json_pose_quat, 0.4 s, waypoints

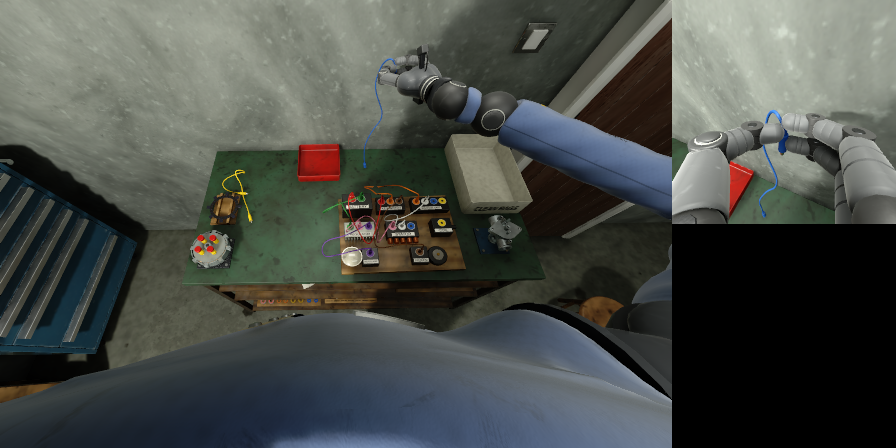R 870 -175 1292, 91 32 -26, 34 -94 3, 0, tips 0 -11 159, 15 7 159, -15 13 161. Base. Head 0 62. Camera 121 -8 1739, 47 0 -88, 0 -100 0
{"arm": {"position": [0.870, -0.175, 1.292], "rotation": [0.094, -0.778, -0.148, -0.603], "gripper": 0.000, "thumb": [0.000, -0.011, 0.159], "index": [0.015, 0.007, 0.159], "middle": [-0.015, 0.013, 0.161]}, "base": [0.000, 0.000, 0.000], "head": [0.000, 1.082]}

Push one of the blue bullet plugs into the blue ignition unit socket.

{"arm": {"position": [0.861, -0.187, 1.286], "thumb": [0.000, 0.001, 0.151], "index": [0.015, 0.000, 0.155], "middle": [-0.015, 0.001, 0.155]}, "base": [0.000, 0.000, -0.001]}
